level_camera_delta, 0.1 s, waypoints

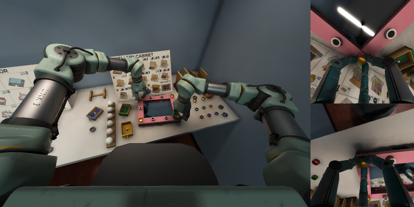R 138 523 338, 0 100 0, -86 0 51, 18, tips 0 -16 146, 16 2 145, -12 13 145. L -104 524 486, 0 100 0, -20 0 -98, 17, tips 0 15 146, 11 -14 146, -17 0 145. Base. Head 0 50. Camera 1378, 0 77 64, 100 0 0

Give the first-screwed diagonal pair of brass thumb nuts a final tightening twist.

R499499500500497500488t500500500i501500500m500501500 L500500500500497500488i500499500m499500500 B500500500 E499500
